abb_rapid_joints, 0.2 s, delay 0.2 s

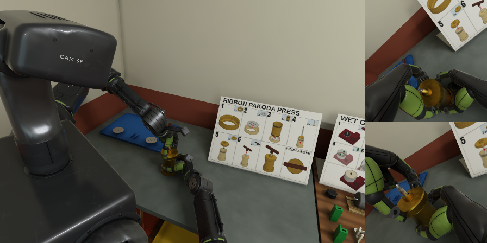R joints 36 6 -58 81 66 -28 42, 456 206 44, -30 88 -38, 95 32 0, 51, tips 15 14 124, 23 80 125, 6 80 125, -10 43 56, -22 42 51. L joints 113 43 -125 124 58 -78 114, 456 209 105, -1 0 -100, -89 -46 1, 63, tips 15 -7 125, 24 -85 125, 6 -85 125, -10 -41 57, -22 -41 51. Torso joints 429. Base. Camera -16 -346 669, 60 62 -50, 74 -67 5
T_ROB_R: MoveAbsJ [36.4,6.4,-57.6,80.8,65.6,-27.9,42.5], vmax, fine, tool0;
T_ROB_R: g_MoveTo 51.3;
T_ROB_R: Set_thumb [15.0,13.9,124.2];
T_ROB_R: Set_index [23.1,80.1,125.3];
T_ROB_R: Set_middle [6.2,80.4,125.3];
T_ROB_R: Set_ring [-10.0,42.9,55.8];
T_ROB_R: Set_little [-21.9,41.7,50.6];
T_ROB_L: MoveAbsJ [113.4,43.4,-125.2,124.4,57.6,-77.7,114.1], vmax, fine, tool0;
T_ROB_L: g_MoveTo 62.9;
T_ROB_L: Set_thumb [15.1,-7.0,124.6];
T_ROB_L: Set_index [24.2,-84.8,125.3];
T_ROB_L: Set_middle [6.0,-85.0,125.4];
T_ROB_L: Set_ring [-9.8,-41.3,56.9];
T_ROB_L: Set_little [-21.7,-41.4,51.4];
Set_torso [429.1];
Set_base [0.0,0.0,0.0];

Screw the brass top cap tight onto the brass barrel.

T_ROB_R: MoveAbsJ [36.4,6.5,-57.6,80.9,65.9,-27.9,42.3], vmax, fine, tool0;
T_ROB_R: g_MoveTo 36.3;
T_ROB_R: Set_thumb [16.2,41.0,118.5];
T_ROB_R: Set_index [22.6,66.0,123.5];
T_ROB_R: Set_middle [5.6,66.2,122.3];
T_ROB_R: Set_ring [-10.1,43.2,55.7];
T_ROB_R: Set_little [-21.5,41.7,50.5];
T_ROB_L: MoveAbsJ [114.2,59.3,-126.3,123.9,58.8,-47.5,60.7], vmax, fine, tool0;
T_ROB_L: g_MoveTo 48.2;
T_ROB_L: Set_thumb [16.2,-34.9,121.6];
T_ROB_L: Set_index [22.8,-71.4,124.4];
T_ROB_L: Set_middle [6.0,-71.5,123.2];
T_ROB_L: Set_ring [-10.8,-43.7,55.4];
T_ROB_L: Set_little [-21.6,-42.1,50.7];
Set_base [-0.2,-0.1,0.0];
